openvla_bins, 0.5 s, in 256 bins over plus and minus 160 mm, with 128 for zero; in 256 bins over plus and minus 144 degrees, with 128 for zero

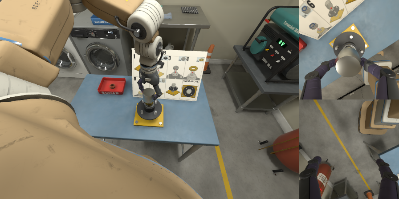R 518 250 182, 0 59 81, -81 -47 34, 126, tips 0 -74 146, 0 74 147. L -2 -25 545, 0 59 81, 78 51 -37, 50, tips 0 32 145, 0 -35 146. Base. Head 36 54. Camera 629, 0 -59 -81

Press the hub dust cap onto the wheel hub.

128 128 128 128 128 128 255 128 128 128 128 128 128 130 141 145 128 128 128 71 128 128 128 128 128 128 128 128 128 128 128
